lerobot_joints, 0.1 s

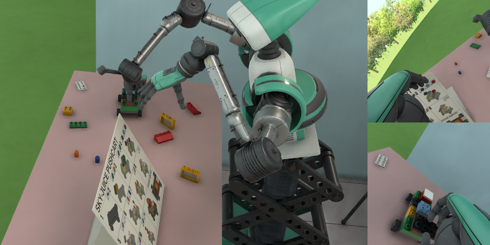R joints 126 10 -122 81 97 -106 152, 551 -121 90, -2 -11 -99, -1 -99 11, 14, tips 17 22 107, 18 58 109, 6 44 65, -10 42 58, -22 42 52. L joints 119 81 -59 130 92 -98 48, 416 269 322, 0 0 -100, -100 0 0, 96, tips 15 12 123, 21 -106 124, 4 -106 125, -12 -107 122, -28 -104 102. Torso joints 140. Base. Camera 349 1708 1251, 0 -82 -57, -100 -6 8
{"right_j1.pos": 125.6, "right_j2.pos": 10.2, "right_j3.pos": -122.3, "right_j4.pos": 81.3, "right_j5.pos": 96.8, "right_j6.pos": -105.6, "right_j7.pos": 151.7, "right_grip.pos": 15, "right_thumb_x.pos": 16.8, "right_thumb_y.pos": 21.8, "right_thumb_z.pos": 106.6, "right_index_x.pos": 18.2, "right_index_y.pos": 58.0, "right_index_z.pos": 108.7, "right_middle_x.pos": 6.4, "right_middle_y.pos": 44.4, "right_middle_z.pos": 65.0, "right_ring_x.pos": -9.7, "right_ring_y.pos": 42.4, "right_ring_z.pos": 57.9, "right_little_x.pos": -21.8, "right_little_y.pos": 41.5, "right_little_z.pos": 52.1, "left_j1.pos": 119.1, "left_j2.pos": 81.3, "left_j3.pos": -59.0, "left_j4.pos": 130.2, "left_j5.pos": 92.5, "left_j6.pos": -98.2, "left_j7.pos": 48.1, "left_grip.pos": 100, "left_thumb_x.pos": 15.1, "left_thumb_y.pos": 12.0, "left_thumb_z.pos": 123.1, "left_index_x.pos": 21.1, "left_index_y.pos": -105.7, "left_index_z.pos": 124.2, "left_middle_x.pos": 4.0, "left_middle_y.pos": -106.2, "left_middle_z.pos": 125.3, "left_ring_x.pos": -12.5, "left_ring_y.pos": -106.9, "left_ring_z.pos": 121.5, "left_little_x.pos": -28.1, "left_little_y.pos": -104.4, "left_little_z.pos": 102.2, "t1.pos": 139.6, "forward.pos": 0.0, "left.pos": 0.0, "turn_left.pos": 0.0}

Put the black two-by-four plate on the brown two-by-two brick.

{"right_j1.pos": 125.5, "right_j2.pos": 9.5, "right_j3.pos": -122.5, "right_j4.pos": 80.8, "right_j5.pos": 96.6, "right_j6.pos": -106.0, "right_j7.pos": 151.7, "right_grip.pos": 0, "right_thumb_x.pos": 16.2, "right_thumb_y.pos": 23.4, "right_thumb_z.pos": 106.0, "right_index_x.pos": 18.7, "right_index_y.pos": 53.2, "right_index_z.pos": 106.4, "right_middle_x.pos": 6.3, "right_middle_y.pos": 44.4, "right_middle_z.pos": 65.6, "right_ring_x.pos": -10.6, "right_ring_y.pos": 42.2, "right_ring_z.pos": 58.2, "right_little_x.pos": -21.5, "right_little_y.pos": 41.5, "right_little_z.pos": 52.0, "left_j1.pos": 119.0, "left_j2.pos": 81.3, "left_j3.pos": -59.0, "left_j4.pos": 130.2, "left_j5.pos": 92.5, "left_j6.pos": -98.2, "left_j7.pos": 48.1, "left_grip.pos": 100, "left_thumb_x.pos": 15.1, "left_thumb_y.pos": 12.0, "left_thumb_z.pos": 123.1, "left_index_x.pos": 21.1, "left_index_y.pos": -105.7, "left_index_z.pos": 124.2, "left_middle_x.pos": 4.0, "left_middle_y.pos": -106.2, "left_middle_z.pos": 125.3, "left_ring_x.pos": -12.5, "left_ring_y.pos": -106.9, "left_ring_z.pos": 121.5, "left_little_x.pos": -28.1, "left_little_y.pos": -104.4, "left_little_z.pos": 102.2, "t1.pos": 139.7, "forward.pos": 0.0, "left.pos": -0.1, "turn_left.pos": 0.0}
